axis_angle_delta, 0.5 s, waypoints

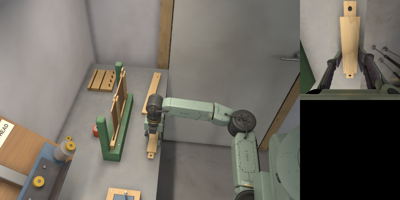R 620 -364 32, 0 0 -100, -100 -9 0, 44. Base. Camera 481 374 1059, 15 -69 -71, -97 -22 1

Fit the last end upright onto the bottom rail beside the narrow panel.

position: 0.1 0.0 3.9; rotation: -0.29 -0.55 0.78 1.2; gripper: 3.0
base: 0.0 0.0 0.0
